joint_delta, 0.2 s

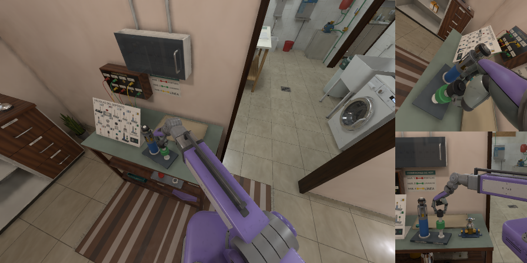R joints -37 91 48 18 -59 -31, 504 428 198, -1 -1 -100, 44 90 -1, 34, tips 15 21 122, 24 70 123, 6 69 122, -8 29 72, -16 31 63. Torso joints 661. Base. Head 4 49. Camera 33 177 864, 65 4 -76, 7 -100 0

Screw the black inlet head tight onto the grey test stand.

R447501483280543872485t502512497i499493499m500497499r500499496l501499497 B500500500
